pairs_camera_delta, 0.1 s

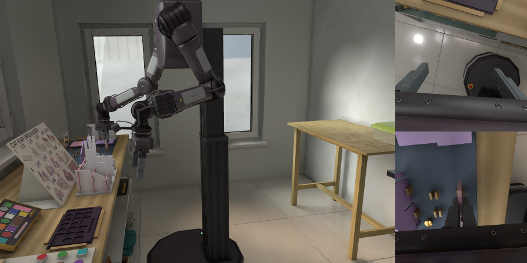R -572 58 1806, 3 97 23, 98 -7 17, 4. L -212 132 1010, -13 98 16, -34 -20 92, 110. Base. Camera 1251, -3 -97 -22

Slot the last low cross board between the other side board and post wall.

R: position x=-1 y=-17 z=-4 rotation rx=+0.0 ry=+0.1 rz=-0.1 grip=-4 | L: rotation rx=+0.1 ry=+0.0 rz=+0.0 | base forward=+0 left=+0 turn_left=+0.0
